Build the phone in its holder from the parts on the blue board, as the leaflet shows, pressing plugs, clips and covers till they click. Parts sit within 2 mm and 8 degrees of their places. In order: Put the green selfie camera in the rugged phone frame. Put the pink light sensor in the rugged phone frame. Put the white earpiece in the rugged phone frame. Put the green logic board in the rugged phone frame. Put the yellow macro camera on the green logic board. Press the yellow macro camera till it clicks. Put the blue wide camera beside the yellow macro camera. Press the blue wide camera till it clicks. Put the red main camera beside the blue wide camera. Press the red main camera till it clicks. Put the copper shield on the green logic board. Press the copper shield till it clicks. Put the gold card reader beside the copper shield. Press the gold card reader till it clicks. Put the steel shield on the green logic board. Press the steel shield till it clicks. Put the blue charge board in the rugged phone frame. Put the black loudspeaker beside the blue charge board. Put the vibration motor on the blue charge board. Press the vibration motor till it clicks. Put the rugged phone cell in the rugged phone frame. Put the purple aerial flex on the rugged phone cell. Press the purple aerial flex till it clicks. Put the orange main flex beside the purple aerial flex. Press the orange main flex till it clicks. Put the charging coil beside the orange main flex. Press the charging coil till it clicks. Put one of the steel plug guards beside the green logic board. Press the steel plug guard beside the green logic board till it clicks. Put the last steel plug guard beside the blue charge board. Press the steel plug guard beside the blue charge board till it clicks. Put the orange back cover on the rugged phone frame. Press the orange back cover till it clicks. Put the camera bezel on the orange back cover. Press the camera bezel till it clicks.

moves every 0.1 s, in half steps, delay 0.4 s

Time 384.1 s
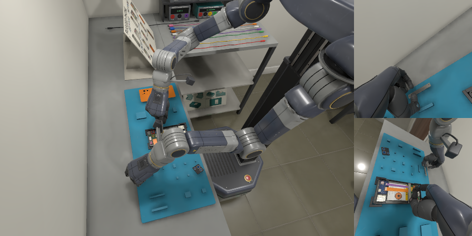C554 R493662366505598518474519405000t533578594i528609621m505540564r490537559l478538555e519629452 L477672309500600500595500531004t518467606i518439608m506456574r490460567l479461560e573650331

L500514504
L500510500
L502506499
hold
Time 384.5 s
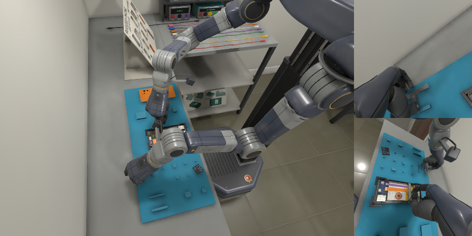C554 R493662366505598519474519405000t533578594i528609621m505540564r490537559l478538555e519629452 L476674310500600500595500531005t518468606i518438608m506456574r490460567l479461560e573650332

hold
hold
Lt500495500i501505500
hold
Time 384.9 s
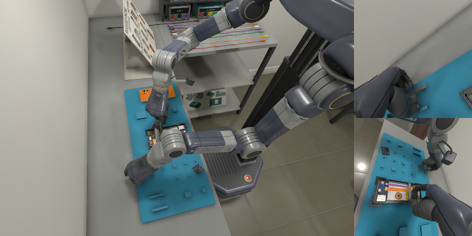C554 R493662366505598519474519405000t533578594i528609621m505540564r490537559l478538555e519629452 L476676310500600500595500531005t518468606i518438608m506456574r490460567l479461560e573650332

Li500505500
Li500505500
Lt500503499i500501499r500500499
Lt500501499i500501499m500500498r500499498l500500498
R503498512 Lt500499499i500502499m500500497r500500497l500500497
R504498531 Lm500500497r500500497
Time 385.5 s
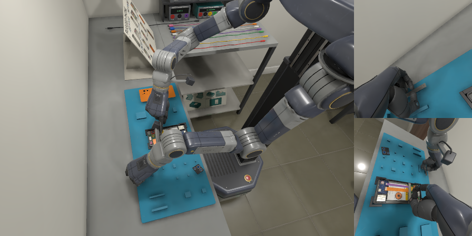C554 R493662366505598518474519405000t533578594i528609621m505540564r490537559l478538555e519629452 L476676310500600500595500531000t518464606i519442608m506456574r490460567l479461560e573650332

R507496556e521508543 L503496501m500500497r500500497l500499498
R511496577e531510556 L503490501r500499498
R510496586 L501486502t500498499i500502499
R511496588 L501484502m500500499l501500499
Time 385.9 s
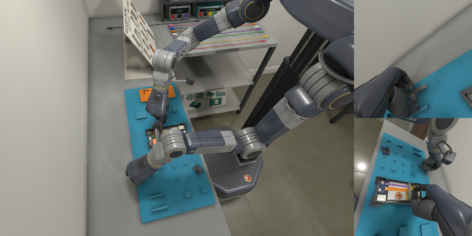C554 R493662368505598518474519405000t533578594i528609621m505540564r490537559l478538555e520630454 L476676310500600500595500531000t518465606i519444607m506456572r490460564l478461558e573650332

R512496590 L508484507
R510496590 L518486518t500497501i500503501m500500505r500501504l501501503
R510496580 L530490534t500497501l500501504
R508496563e532500534 L544492550t500496501
